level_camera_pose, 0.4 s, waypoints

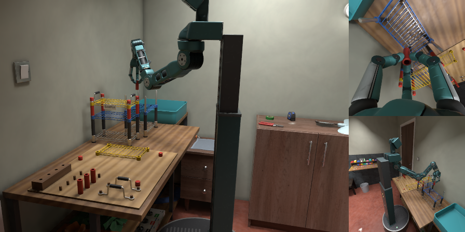R -235 260 1939, 0 100 -1, 10 -1 -99, 15, tips 0 -16 152, 13 7 152, -14 8 152. Base. Camera 603, 0 24 97, 100 -2 0
R441565735500600499510499401015t500500500i500500500m500500500 B500500500

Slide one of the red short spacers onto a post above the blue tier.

R469569763501600500483500401000t500510495i486492492m513493493
